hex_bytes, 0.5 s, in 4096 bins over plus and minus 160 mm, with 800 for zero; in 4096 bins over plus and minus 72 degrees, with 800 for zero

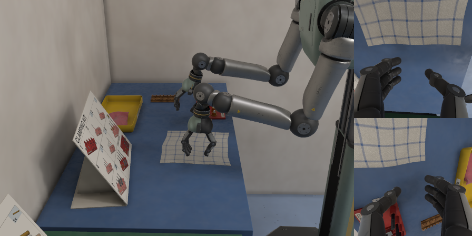R 26 755 1685, -29 96 5, -95 -29 8, 50, tips 0 -35 145, 23 33 147, 0 33 147, -23 33 147. L 65 772 1315, -9 100 -4, 97 8 -21, 50, tips 0 35 145, 23 -33 146, 0 -32 146, -23 -33 147. Base. Camera 1699, -1 43 90, 100 2 0

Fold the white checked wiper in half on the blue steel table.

AA05428D7974812811998800800800800800800800800800800800800A696F18A079C83B79B9B5800800800800800800800800800800800800800800800
